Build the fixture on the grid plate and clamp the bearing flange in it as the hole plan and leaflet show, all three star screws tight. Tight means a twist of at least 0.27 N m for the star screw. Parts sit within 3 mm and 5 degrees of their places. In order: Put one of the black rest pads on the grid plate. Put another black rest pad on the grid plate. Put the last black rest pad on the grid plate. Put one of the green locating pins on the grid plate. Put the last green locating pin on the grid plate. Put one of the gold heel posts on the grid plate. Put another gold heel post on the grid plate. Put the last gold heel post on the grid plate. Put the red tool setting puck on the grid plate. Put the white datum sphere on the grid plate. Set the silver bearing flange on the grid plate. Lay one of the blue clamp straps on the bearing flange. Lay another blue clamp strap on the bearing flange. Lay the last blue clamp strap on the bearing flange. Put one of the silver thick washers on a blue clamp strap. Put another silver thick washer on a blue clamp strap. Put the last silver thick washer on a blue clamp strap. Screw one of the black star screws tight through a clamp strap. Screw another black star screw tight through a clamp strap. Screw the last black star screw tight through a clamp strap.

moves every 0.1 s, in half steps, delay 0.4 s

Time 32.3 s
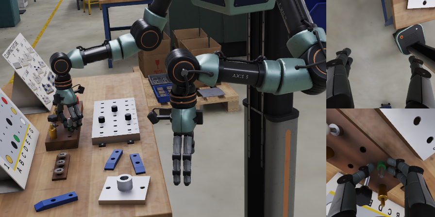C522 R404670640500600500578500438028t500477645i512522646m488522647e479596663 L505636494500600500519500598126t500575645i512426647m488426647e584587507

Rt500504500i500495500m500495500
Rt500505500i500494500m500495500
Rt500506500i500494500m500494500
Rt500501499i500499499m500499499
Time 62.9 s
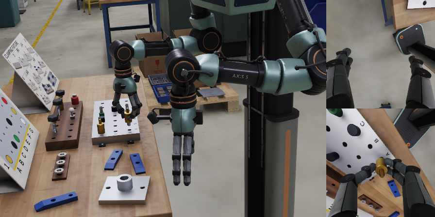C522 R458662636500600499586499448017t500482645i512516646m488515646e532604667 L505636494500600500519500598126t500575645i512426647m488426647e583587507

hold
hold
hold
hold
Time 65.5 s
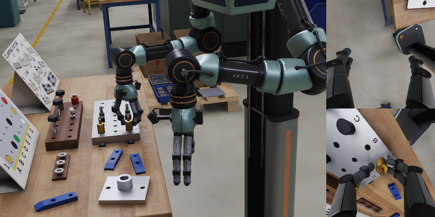C522 R458665636500600498586499448027t500477645i512521646m488521647e532604668 L505636494500600500519500598126t500575645i512426647m488426647e583587507

R391482531500490500500t500499500
R381506533500490500500
R389512529500490500500
R418510522500492500500
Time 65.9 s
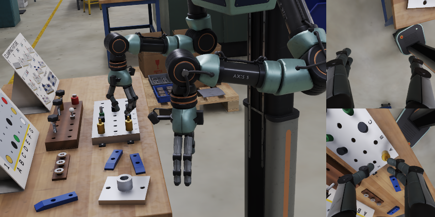C522 R450652638500600500587500451029t500476645i512523646m488523647e521605669 L506636494500600500519500598126t500575645i512426647m488426647e583587507

R448506514
R477504507499498502500
R493500502
hold
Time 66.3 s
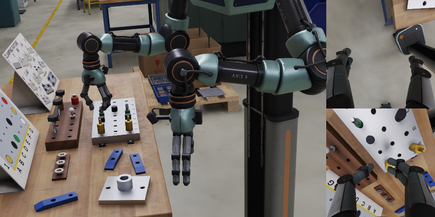C522 R427655643501600500590499457030t500476645i512523646m488523647e500603674 L505636494500600500519500598126t500575645i512426647m488426647e583587507

hold
hold
hold
hold
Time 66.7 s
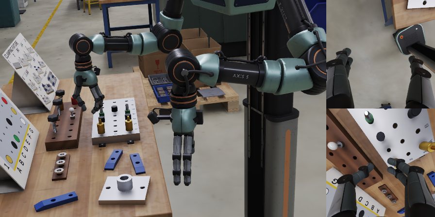C522 R423655644500600500591500458030t500476645i512523646m488523647e497602674 L506635494500600500519500598126t500575645i512426647m488426647e584587507

R503498500
hold
hold
R502500501
hold
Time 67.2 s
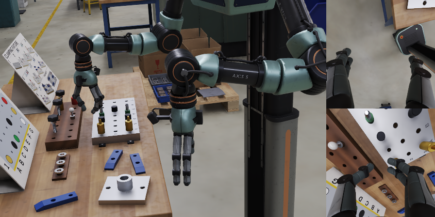C522 R423655644500600500591500458030t500476645i512523646m488523647e497602674 L505636494500600500519500598126t500575645i512426647m488426647e583587507

B500496498
B500484492
B499467484
B499454478
B498449475
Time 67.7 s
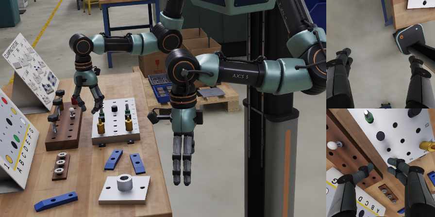C522 R423655644500600500591500458030t500476645i512523646m488523647e497602674 L505636494500600500519500598126t500575645i512426647m488426647e583587507

B499452476
B499462481
B500480490
hold
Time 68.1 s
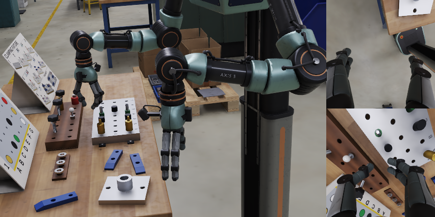C522 R420655663500600500589500454030t500476645i512523646m488523647e494602694 L495636509500600500523500597126t500575645i512426647m488426647e571588522

hold
hold
hold
hold
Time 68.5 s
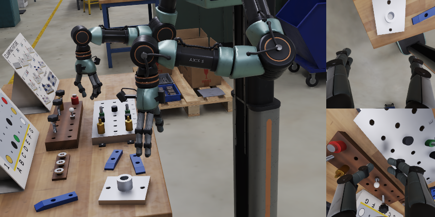C522 R417656684500600499586499450030t500476645i512523646m488523647e494602705 L485635527500600499528501596126t500575645i512426647m488426647e564587530

hold
hold
hold
hold
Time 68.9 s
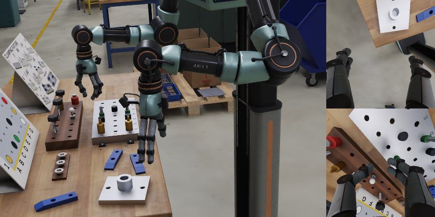C522 R418655681500600500586500450030t500476645i512523646m488523647e494602704 L486636524500600500528500596126t500575645i512426647m488426647e564587530

hold
R483494509500498500500
R459490519500496500500
R433484526500494500500
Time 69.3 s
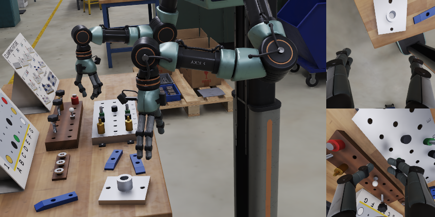C522 R418655682500600500586500450030t500476645i512523646m488523647e494602705 L485635525500600499528500596126t500575645i512426647m488426647e564587531

R415482532500492500500
R404486533500490500500
R401494534500490500500
R411510531499492502500
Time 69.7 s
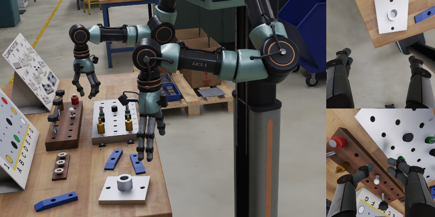C522 R412654683500600500587500451030t500476645i512523646m488523647e486600705 L486635525500600500528500596126t500575645i512426647m488426647e564587530

R429528528500492503500
R461544517
R488550506
R502546501
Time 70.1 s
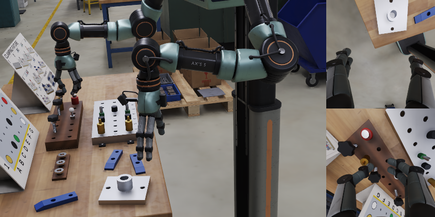C522 R392653690501600500590499457030t500476645i512523646m488523647e468590703 L485636525500600500528500596126t500575645i512426647m488426647e564587530

R504530501
R504516501
hold
R503500500
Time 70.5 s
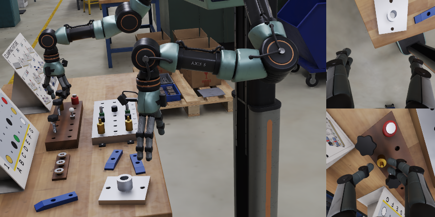C522 R384663693501600500592499460030t500476645i512523646m488523647e461586700 L485636525500600500528500596126t500575645i512426647m488426647e564587530

hold
Rt500504500i500497500m500496500
R503500500t500510500i500490500m500490500
R501502498t500503499i500498500m500497499
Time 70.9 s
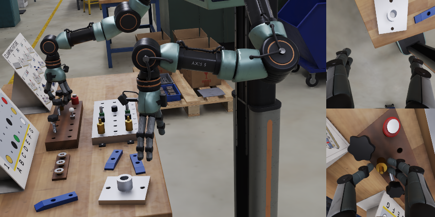C522 R384665693500600500592500460030t500476645i512523646m488523647e461586699 L485636525500600500528500596126t500575645i512426647m488426647e564587530

Rt500502500i500499500m500497500
Rt500502500i500499500m500498500
Rt500508498i500494499m500494499
Rt500512496i500491498m500490497
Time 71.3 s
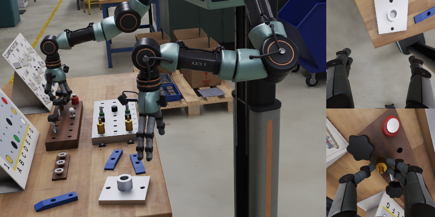C522 R384666693500600500592500460020t500481645i512518646m488518647e461586699 L485636525500600500528500596126t500575645i512426647m488426647e564587530

Rt500513495i500490497m500489496
Ri500490497
hold
R502494501
R502476501
R503452502
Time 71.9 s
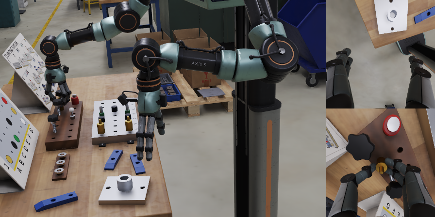C522 R384666693500600500592500460017t500483645i512517646m488516646e460586699 L485636525500600500528500596126t500575645i512426647m488426647e564587530

R518430507
R537418512
R569436522
R599462530
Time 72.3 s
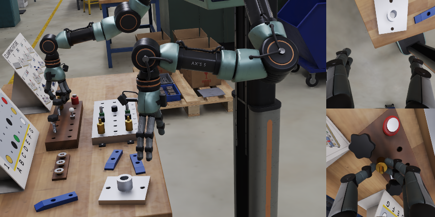C522 R384660693500600500592500460017t500483645i512517646m488516646e462587700 L485636525500600500528500596126t500575645i512426647m488426647e564587530

R615486536
R615496536
R616508537
R613516534
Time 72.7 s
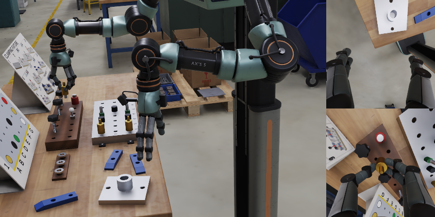C522 R397649697499600501592501460017t500483645i512517646m488516646e476593712 L485636525500600500528500596126t500575645i512426647m488426647e564587530

R600524532
R590528528
R572534522
R552536516
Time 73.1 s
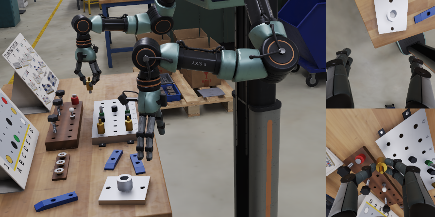C522 R420650704499600500592501460017t500483645i512517646m488516646e496594730 L485635525500600500528500596126t500575645i512426647m488426647e564587530

R529534508
R515528504
R506516502
hold
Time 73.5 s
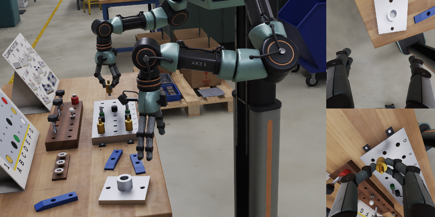C522 R436658708500600500592500460017t500483645i512517646m488516646e508590739 L485635525500600500528500596126t500575645i512426647m488426647e564587530

hold
hold
hold
hold
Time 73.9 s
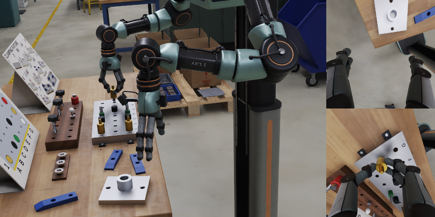C522 R437662709500600500592500460017t500483645i512517646m488516646e510591738 L485635525500600500528500596126t500575645i512426647m488426647e564587531

hold
R500496500
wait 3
R502500501
R503502500
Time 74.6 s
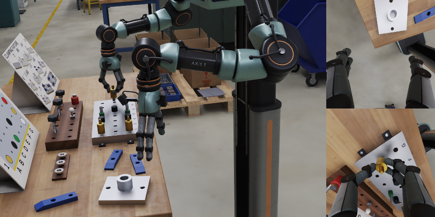C522 R437662709500600500592500460017t500483645i512517646m488516646e510591738 L485635525500600500528500596126t500575645i512426647m488426647e564587530

R503508500
R503512500
R501514498
R500514500
R502516501
R502512501
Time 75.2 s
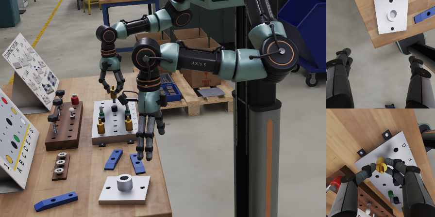C522 R437664709500600500592500460017t500483645i512517646m488516646e510592737 L485635525500600500528500596126t500575645i512426647m488426647e564587530

R502506501
hold
hold
R502500501t500506498i500495499m500495499
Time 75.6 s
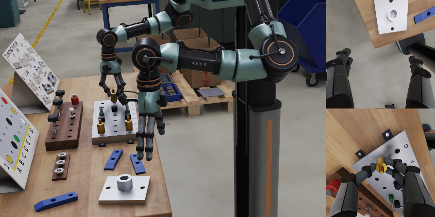C522 R437667709500600500592500460017t500483645i512517646m488516646e511593735 L485636525500600500528500596126t500575645i512426647m488426647e564587530

Rt500501500i500499500m500499500
R502498501t500498500i500502500m500502500
R502494501t500497500i500503500m500503500
R502476501t500496500i500504500m500504500
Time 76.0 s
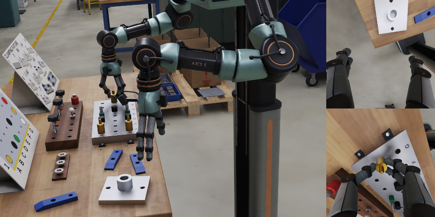C522 R437667709500600500592500460017t500483645i512517646m488516646e511593735 L485636525500600500528500596126t500575645i512426647m488426647e564587531

R499452502t500493500i500507500m500508500
R486430502500506500500
R467422499500514500500
R432442499500526500500t500498500
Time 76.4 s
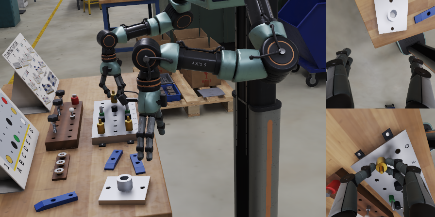C522 R437666709500600500592500460022t500480645i512520647m488519647e510593736 L485636525500600500528500596126t500575645i512426647m488426647e564587531

R400472500498536499500
R383498499498542499500
R386516498500542500500
R400532497502540501500
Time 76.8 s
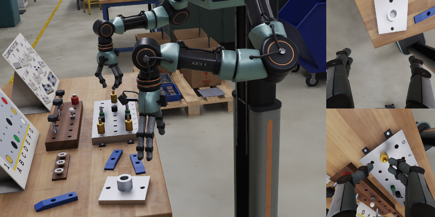C522 R432653709500600500589500454035t500474645i512526647m488526647e503590739 L486635525500600500528500596126t500575645i512426647m488426647e564587531

R416542499502534501500
R443550501502524501500
R469552501500514503500
R488548503
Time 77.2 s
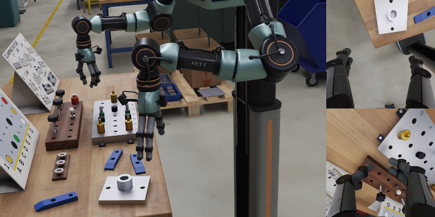C522 R405655708501600499569499427036t500473645i512526647m488526647e483593724 L485636525500600500528500596126t500575645i512426647m488426647e564587530

R499534502
R502516501502500501500
hold
hold
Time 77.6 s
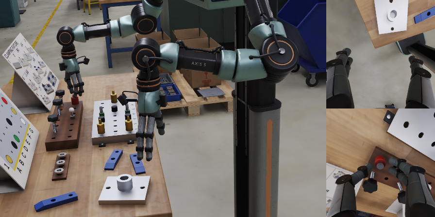C522 R397664708501600499559499420036t500473645i512526647m488526647e474592715 L485636525500600500528500596126t500575645i512426647m488426647e564587530

hold
R503500500t500508500i500491500m500491500
Rt500502499i500498499m500498499
Rt500506499i500495499m500495499
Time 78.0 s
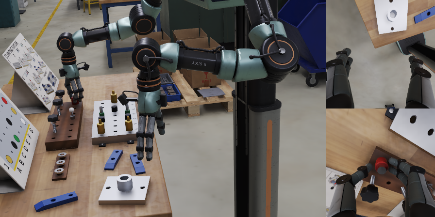C522 R396667708500600500559500419036t500473645i512526647m488526647e474592714 L485636525500600500528500596126t500575645i512426647m488426647e564587530

R502500501t500505500i500494500m500494500
Rt500503500i500496500m500496500
Rt500498500i500499500m500501500
Rt500503499i500497499m500498499
Rt500509497i500494498m500494498
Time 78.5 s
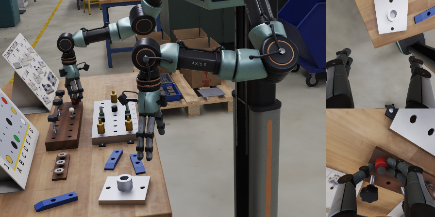C522 R397668708500600500559500419025t500479645i512521646m488521646e474592714 L485636525500600500528500596126t500575645i512426647m488426647e564587530

R502498501t500513496i500491497m500490497
R502494501t500509497m500492498
R502478501t500510496i500491497m500491497
R503456500
R510432500t500511496i500490497
R524426502m500490497
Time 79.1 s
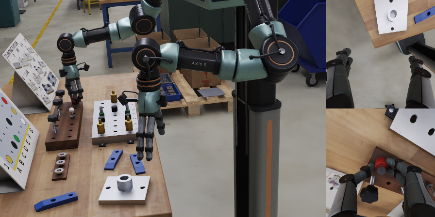C522 R397668708500600500559500419022t500481645i512519646m488519646e474592714 L485636525500600500528500596126t500575645i512426647m488426647e564587530

R558454501
R590494500t500512496
R601518499
R588522499
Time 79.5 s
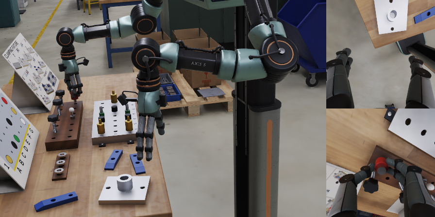C522 R398656708500600500559500419021t500481645i512519646m488519646e477592719 L485636525500600500528500596126t500575645i512426647m488426647e564587530

R570522499
R555524498
R532524498
R518522499
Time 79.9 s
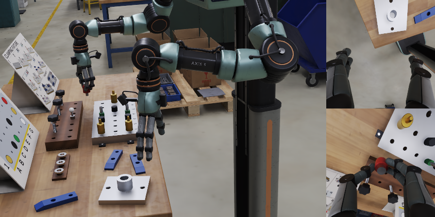C522 R415657708500600500559500419021t500481645i512519646m488519646e494594729 L485635525500600500528500596126t500575645i512426647m488426647e564587530

R507512501
R504502501
hold
hold
